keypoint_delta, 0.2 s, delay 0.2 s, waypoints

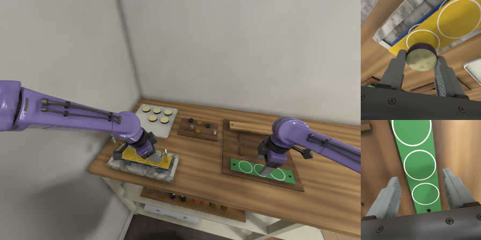R 338 520 290, 1 100 0, -24 0 -97, 66. L -102 488 319, 31 94 15, -42 0 91, 46. Base. Head -3 43. Camera 1447, 0 68 73, 100 0 0

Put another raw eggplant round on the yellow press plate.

R500500501499501498501499498 L499508501502500494498499502 B500500500
